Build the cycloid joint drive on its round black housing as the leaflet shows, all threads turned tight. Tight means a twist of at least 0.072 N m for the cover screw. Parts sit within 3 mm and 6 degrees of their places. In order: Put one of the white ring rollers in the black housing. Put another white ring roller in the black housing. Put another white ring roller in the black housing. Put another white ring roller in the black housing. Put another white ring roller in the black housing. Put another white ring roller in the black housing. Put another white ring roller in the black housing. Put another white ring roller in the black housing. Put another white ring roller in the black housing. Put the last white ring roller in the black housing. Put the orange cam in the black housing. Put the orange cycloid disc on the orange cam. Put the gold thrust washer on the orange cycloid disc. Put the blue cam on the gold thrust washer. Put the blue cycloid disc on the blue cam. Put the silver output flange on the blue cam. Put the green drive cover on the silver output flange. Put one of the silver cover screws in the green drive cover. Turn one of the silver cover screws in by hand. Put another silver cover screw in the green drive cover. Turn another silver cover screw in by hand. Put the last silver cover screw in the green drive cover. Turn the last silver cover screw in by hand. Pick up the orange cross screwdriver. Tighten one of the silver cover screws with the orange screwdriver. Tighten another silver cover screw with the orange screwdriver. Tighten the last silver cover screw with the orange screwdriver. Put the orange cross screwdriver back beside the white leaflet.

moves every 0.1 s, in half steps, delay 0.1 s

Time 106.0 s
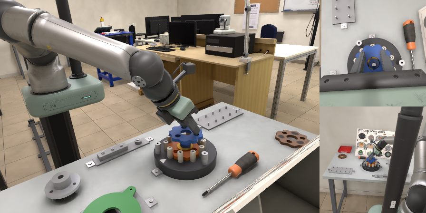C524 R518576379545583533559500419035e410500387

hold
hold
hold
R500498500501502496500
R500500500504502493500
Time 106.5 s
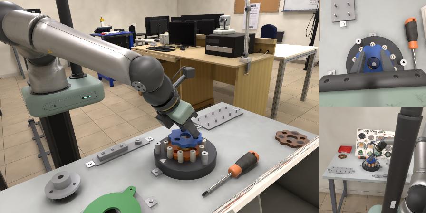C524 R518578379545583533559500419035e410501387

R499510499
R500516500
R500512500
hold
hold
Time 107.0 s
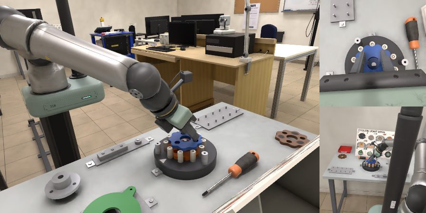C524 R518580379548581534559500419035e408503386

hold
R500512500
R500524500
R500518500
hold
hold
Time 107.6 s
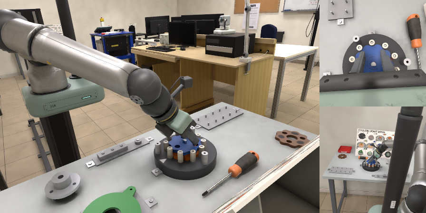C524 R518583379548581534559500419035e409505385

R501502501500500500510
R501502501500500500505
R500496500
R497474500
R487452496500502503500
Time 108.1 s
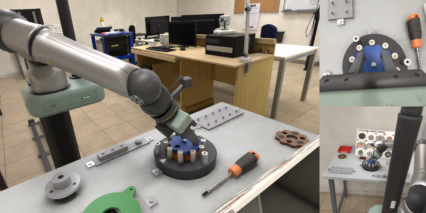C524 R518583379548581534559500419040e409505385

R453456483500518511500
R416472467500536520514
R392484460499544524500
R389494460499546527500
R387500459501546528500
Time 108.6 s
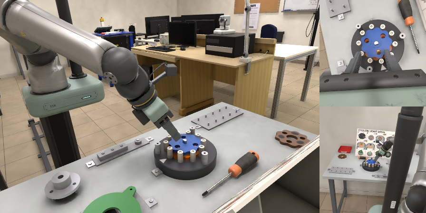C524 R499574372543588522534507406054e396483391

R386500457501546528500
R384500459499546527500e473442535
R389500460499546527500e480450533
R389502457501546528500e488458530
R387500459501546528500e494464530
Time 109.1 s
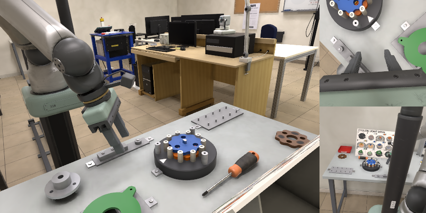C524 R467574361525597506488510401054e389468400

R387500459499546527500e496470527
R392502460499544527500e499480518
R407516467499538524500
R429528473499530518500
R460534484500516511500
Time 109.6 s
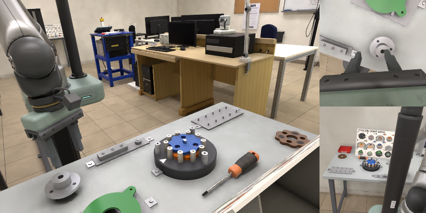C524 R441575351505600500451503413054e388463404

R487534496
R500522500
hold
R500500500
hold
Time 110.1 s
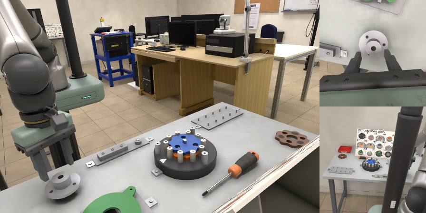C524 R436582349500600500445500417054e390466402

R501502499
R506514494
R510526490
R507528493
R503524497
R500514500
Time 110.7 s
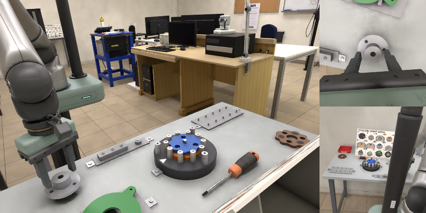C524 R437587348500600500445500417054e392470399

R500506500500500500460
R500500500500500500460
R500498500500500500460
R501498501500500500490
R500494500500500500490
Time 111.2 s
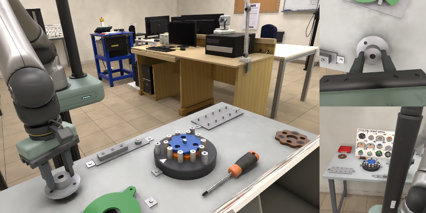C524 R437588348500600500445500417038e392470398

R500472500500500500490
R503444500
R514414505500502500500
R533402512500504500490
R567426525500508500490
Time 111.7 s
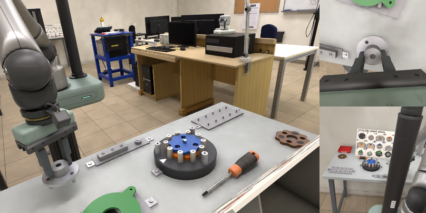C524 R439574348500600500444500417037e391462405

R598464536500514500490
R616488541500516500500e561512506
R617496543500516500500
R616500541500514500500
R617500543500514500500
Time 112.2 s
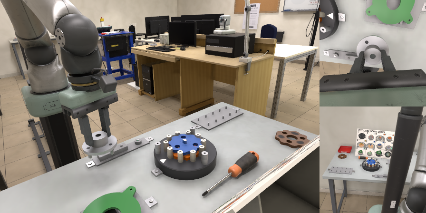C524 R464566357500600500435500424037e404463408

R616500544500516500500
R616500544500516500500
R617500543499514499500
R613502541499514499500
R598512536500514500500
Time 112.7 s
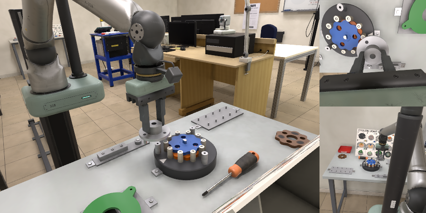C524 R496567369499600500424500435037e425473412

R578524528501510499500
R543532516500506497500
R511532505499502499500
R499520499
hold
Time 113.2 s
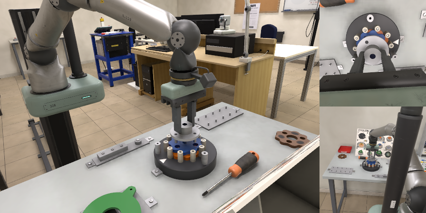C524 R513573376500600500419500441037e437484414

hold
R500498500
R500498500500498500500
R499500501500486500500e494504492
R497504503500478500500
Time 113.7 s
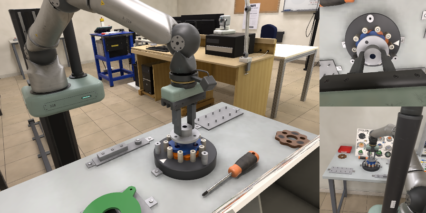C524 R513574376500600500421500439037e437484414

R499514501500484500500
R500520503
R500524500
R499522499
R499514501
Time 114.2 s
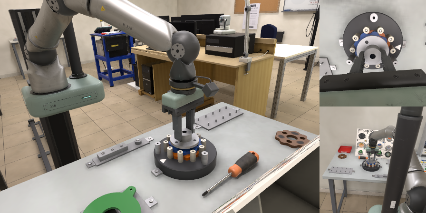C524 R513579376500600500427500432037e437486412

hold
hold
R500500500500500500511
hold
hold
